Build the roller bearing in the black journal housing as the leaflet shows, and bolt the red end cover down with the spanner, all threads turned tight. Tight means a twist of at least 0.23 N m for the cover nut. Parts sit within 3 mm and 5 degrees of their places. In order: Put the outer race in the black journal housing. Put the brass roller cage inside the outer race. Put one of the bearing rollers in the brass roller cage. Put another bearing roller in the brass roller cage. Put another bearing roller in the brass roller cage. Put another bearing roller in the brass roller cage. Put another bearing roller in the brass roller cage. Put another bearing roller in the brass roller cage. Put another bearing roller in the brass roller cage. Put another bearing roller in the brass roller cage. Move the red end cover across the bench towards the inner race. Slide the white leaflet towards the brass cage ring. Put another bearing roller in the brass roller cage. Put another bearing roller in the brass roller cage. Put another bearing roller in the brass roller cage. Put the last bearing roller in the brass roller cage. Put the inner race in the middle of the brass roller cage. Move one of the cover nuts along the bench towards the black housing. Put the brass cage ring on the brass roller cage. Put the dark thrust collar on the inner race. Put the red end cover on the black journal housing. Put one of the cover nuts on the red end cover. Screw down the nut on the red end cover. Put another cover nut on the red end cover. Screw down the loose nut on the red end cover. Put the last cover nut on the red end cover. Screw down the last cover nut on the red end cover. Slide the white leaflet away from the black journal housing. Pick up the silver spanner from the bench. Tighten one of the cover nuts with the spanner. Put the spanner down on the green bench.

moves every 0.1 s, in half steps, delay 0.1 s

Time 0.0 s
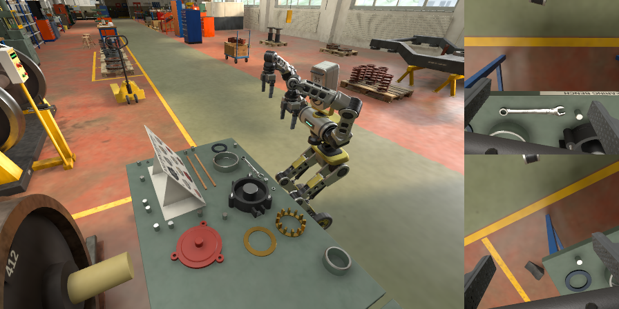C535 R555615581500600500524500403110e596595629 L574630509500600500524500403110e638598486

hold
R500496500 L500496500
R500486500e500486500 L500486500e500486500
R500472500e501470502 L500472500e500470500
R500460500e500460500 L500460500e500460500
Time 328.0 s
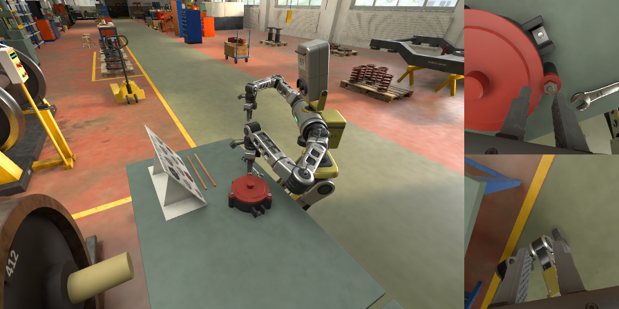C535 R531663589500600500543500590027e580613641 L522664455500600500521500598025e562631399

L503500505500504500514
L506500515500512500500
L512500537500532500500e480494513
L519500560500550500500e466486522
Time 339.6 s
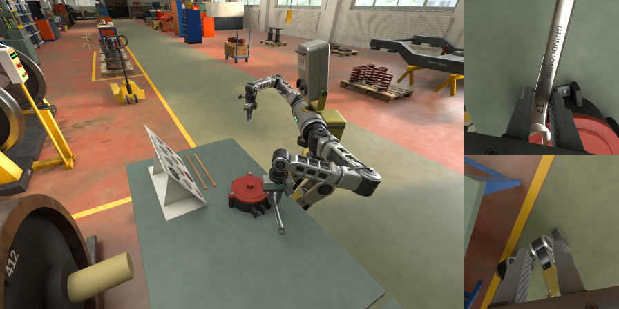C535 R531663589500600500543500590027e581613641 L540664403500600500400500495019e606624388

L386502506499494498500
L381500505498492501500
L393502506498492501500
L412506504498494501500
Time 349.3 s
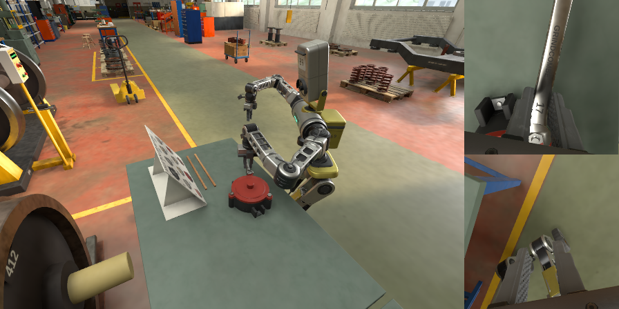C535 R530663589500600500543500590027e581613641 L522674471499600501600501499019e552631405

L518500495497532499500
L513500495499520498500
L509500495499514498500
hold
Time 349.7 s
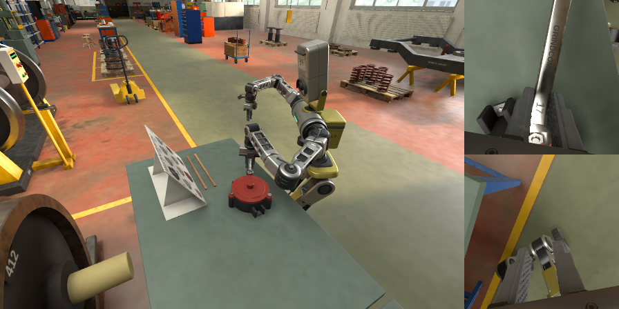C535 R530663589500600500543500590027e581613641 L523673471499600501599501487019e553631405

hold
L504502495497502499500
L503502496496496497500
L500500496498492496500
L498500496499490498500
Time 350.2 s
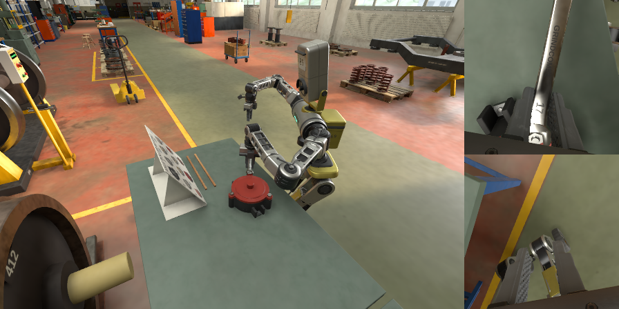C535 R531663589500600500543500590027e581613641 L523674471499600501599501489019e552632405

L497500499
L498500505
L497500515e485494514
L496500522500498500500e483494515
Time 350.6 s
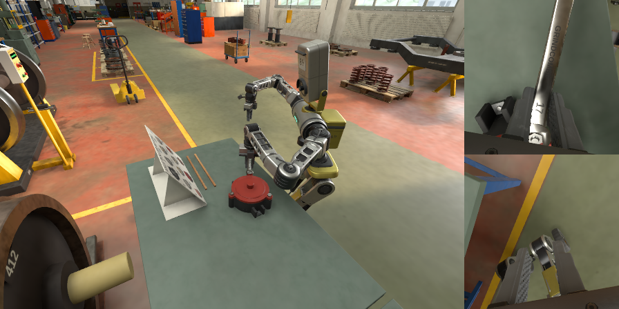C535 R531663589500600500543500590027e581613641 L523674472500600500600500492019e550631407

L495498521
L497494515
L499476507
L502456504
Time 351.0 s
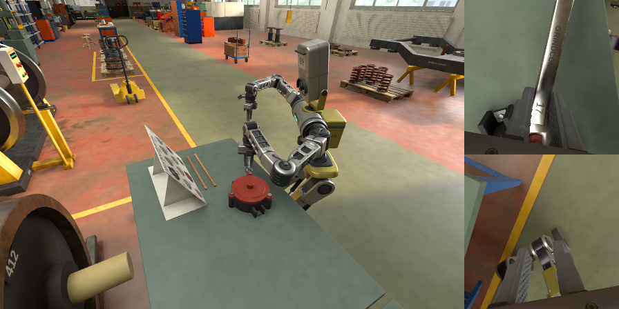C535 R531663589500600500543500590027e581612641 L522673476500600500600500493019e548630409

L507456505500492500500
L513468512500480500500
L527482522500464500500
L540494534502448499500
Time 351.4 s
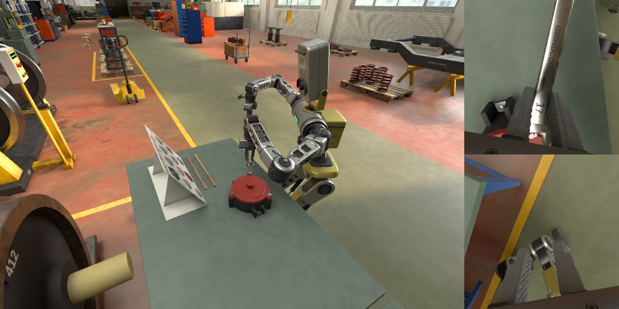C535 R531663589500600500543500590027e581612641 L524665478500600500600500504019e546627411

L541508535502446499500
L536520531500452500500
L523538519500468500500
L511556508502484499500
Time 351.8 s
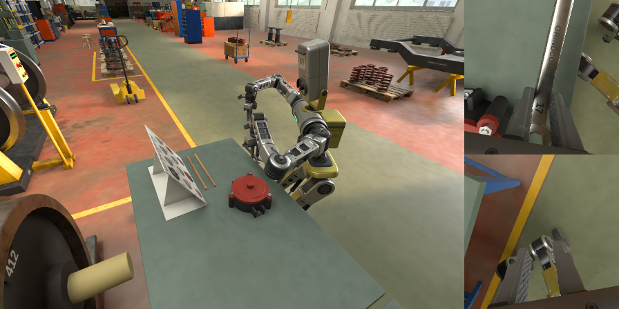C535 R531663589500600500543500590027e581612641 L532667485499600500592501540019e543628415

L504566503e507526492
L501570502
L500568500
L500564500
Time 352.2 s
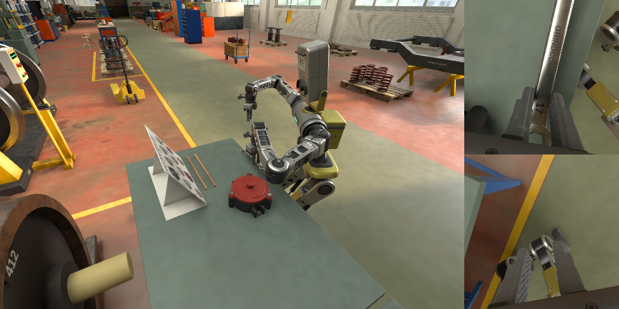C535 R531663589500600500543500590027e581613641 L533682485500600500590500544019e544635414

L500548500
L500530500
L500514500
L500506500
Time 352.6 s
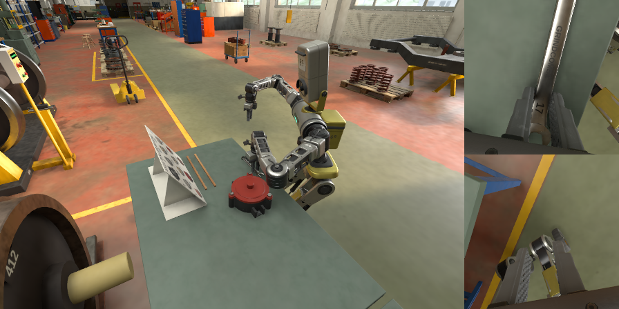C535 R531663589500600500543500590027e581613641 L533692485500600501590500544019e545639413

hold
hold
L500500500497500499513
hold
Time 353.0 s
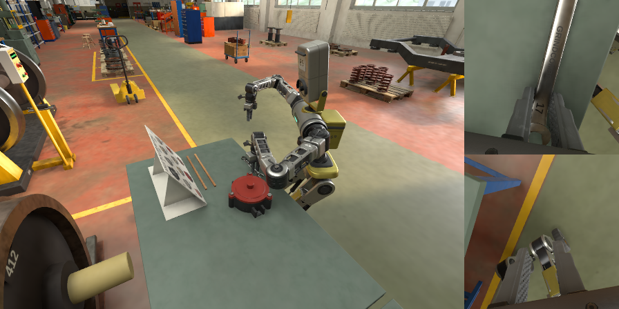C535 R531663589500600500543500590027e581613641 L533692485500600500590500544032e544639414

L500500500500500500500
hold
L500494500
L500484500
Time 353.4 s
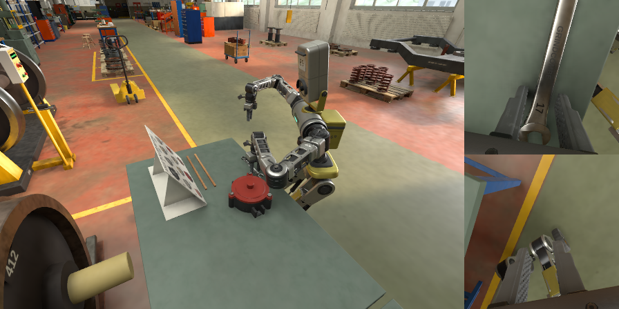C535 R531663589500600500543500590027e581613641 L533692485500600500590500544032e544639414

L500464500
L500442500
L505434497
L515440494
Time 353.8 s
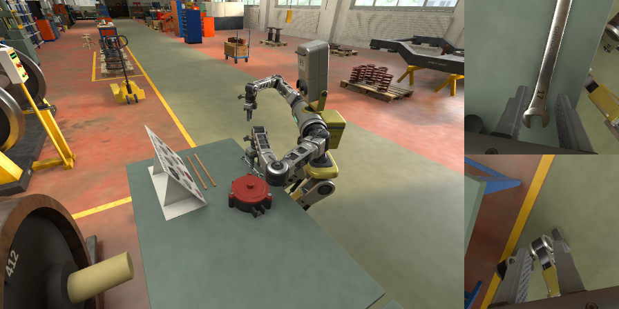C535 R531663589500600500543500590027e581613641 L533681485500600500590500544032e544634414

L531444491
L548438484
L553438482500500500540e512462485
Re499492498 L547448483500500500540e513464486
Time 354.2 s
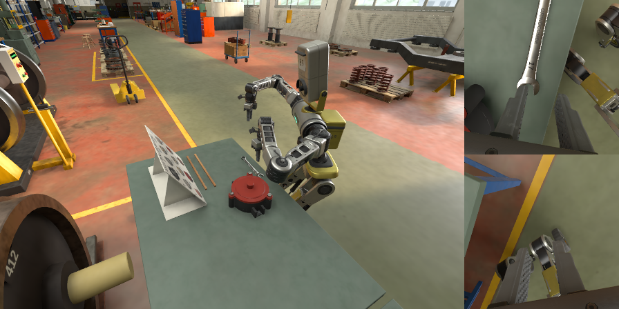C535 R531663589500600500543500590027e581612641 L542667482499600501590501544047e546627411

L532466488499500498540
L515486494499500498538
L504496500
hold
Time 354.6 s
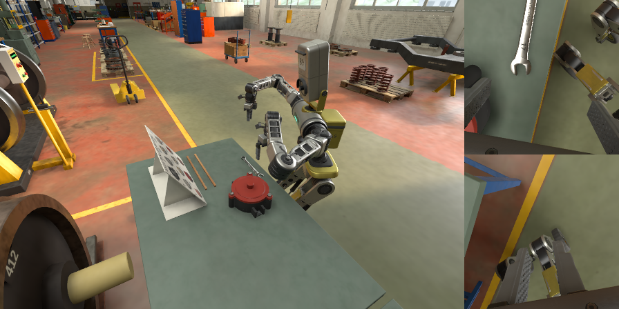C535 R531663589500600500543500590027e581612641 L547663481499600500590500544110e547624410

hold
hold
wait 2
R500500500500500500540
R500500500500500500540
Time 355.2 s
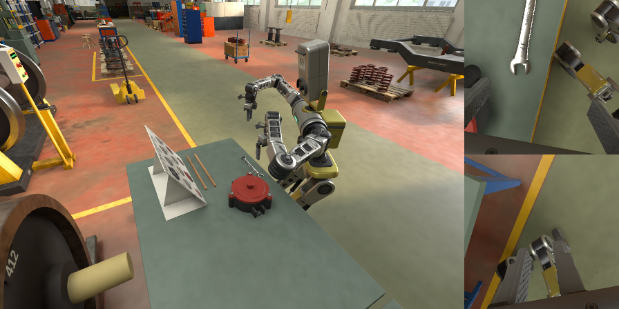C535 R531663589500600500543500590045e581612641 L547663481500600500590500544110e547624410

R500500500500500500540
R500500500500500500540
R500500500500500500526
hold
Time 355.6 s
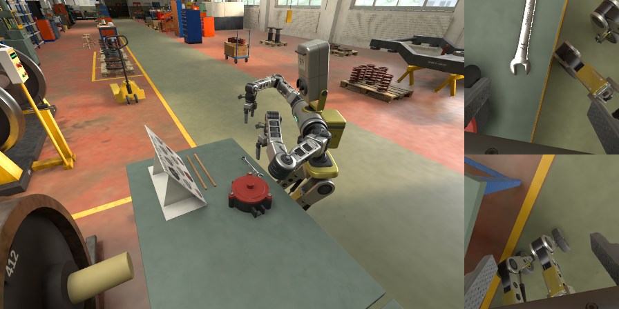C535 R531663589500600500543500590110e581612641 L547663481500600500590500544110e547624410

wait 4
R500502500
hold
hold
hold
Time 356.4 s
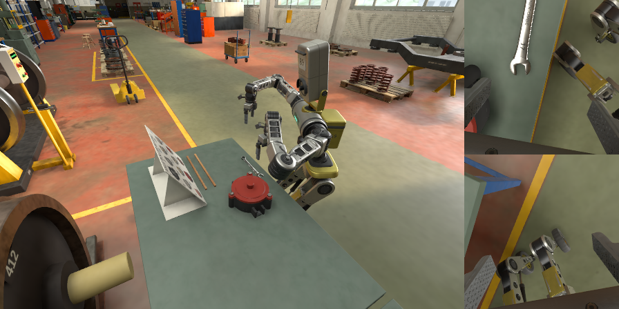C535 R531663589500600500543500590110e581612641 L547663481500600500590500544110e547624410

hold
hold
hold
hold
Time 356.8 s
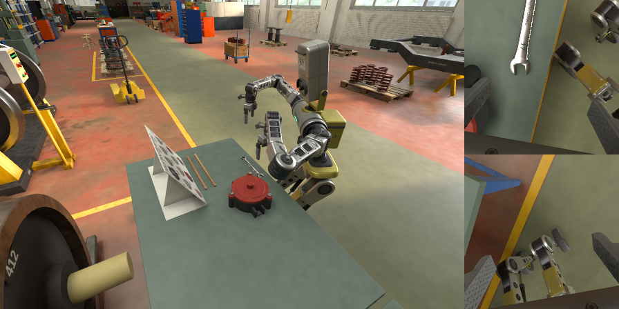C535 R531663589500600500543500590110e581612641 L547663481500600500590500544110e547624410

hold
hold
hold
hold
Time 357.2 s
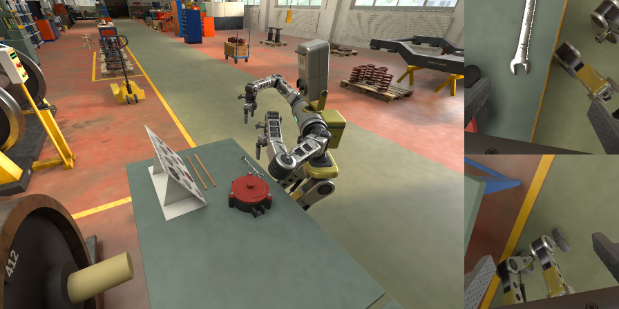C535 R531663589500600500543500590110e581612641 L547663481500600500590500544110e547624410

done
